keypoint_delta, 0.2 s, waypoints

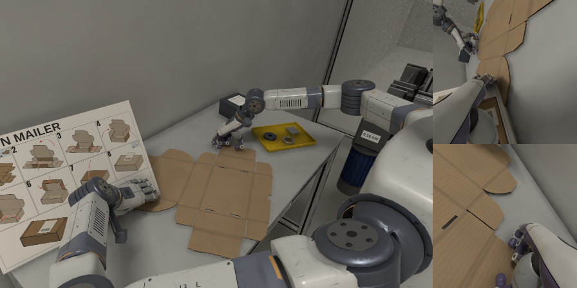R 92 672 924, 17 99 -3, -97 17 18, 31, tips 16 17 107, 15 81 108, 6 44 74, -10 40 66, -22 39 60. L -209 664 591, -30 89 34, -74 0 -67, 96, tips 15 36 106, 21 -130 107, 5 -131 108, -8 -132 102, -31 -125 83. Base. Camera 675, 4 57 82, 100 -7 0

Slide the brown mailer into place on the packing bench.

R503503497497500499506500498t500499500i501492499m500500500r500500500l500500500 L495500506500499494496501498t500500500i500500501m499500501r493504504l500500501
